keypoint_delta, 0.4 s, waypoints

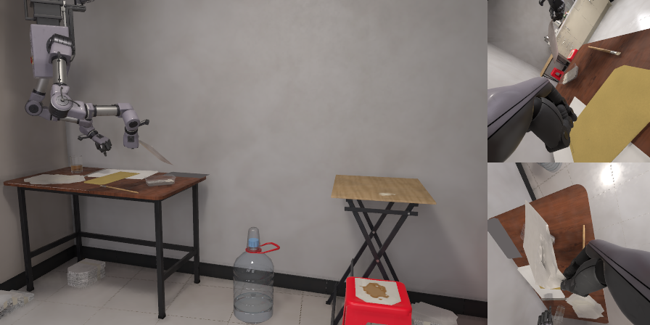R -600 246 2158, -31 13 94, 4 99 -13, 0, tips 15 38 125, 21 51 126, 5 51 127, -11 47 122, -28 49 110. L -896 375 2561, 28 94 18, -83 14 54, 0, tips 21 -44 80, 20 -45 124, 5 -44 75, -11 -40 66, -27 -37 60. Base. Camera 1279, 0 17 99, 100 0 0

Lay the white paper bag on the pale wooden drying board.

R502499499499501500499501500t502519493i499489496m500493497r500500500l500500500 L502500499500500500500500500t500499500i500498500m500500500r500500501l500500500 B539447514
